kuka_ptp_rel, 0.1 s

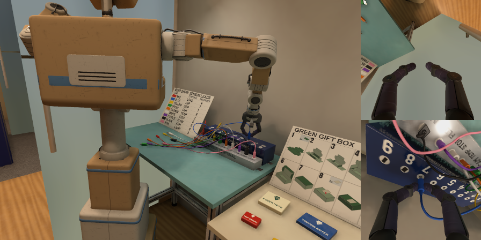R joints 85 105 -123 96 -29 -5 7, 228 -648 961, 36 -11 -93, 32 95 1, 8, tips 0 -12 145, 0 12 146. L joints 120 17 -115 135 -72 -5 129, 342 199 1130, 33 10 -94, -27 96 1, 20, tips 0 18 146, 0 -18 147. Torso joints 668. Base. Camera -833 -297 1352, 96 2 -29, 3 -100 3

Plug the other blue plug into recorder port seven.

R: PTP_REL {A1 -0.11, A2 -0.48, A3 -0.79, A4 -0.49, A5 0.90, A6 0.22, A7 0.14}
R: GRIP(0.0)
L: PTP_REL {A1 0.00, A2 -0.08, A3 0.02, A4 -0.08, A5 -0.01, A6 0.05, A7 0.00}
L: GRIP(20.6)
